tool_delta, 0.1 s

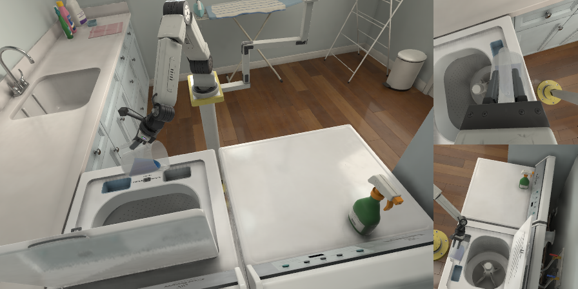R -360 596 640, -74 67 1, 2 0 100, 22. Camera 773, -7 70 71, 100 10 0

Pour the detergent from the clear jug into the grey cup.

R494500495500505500478
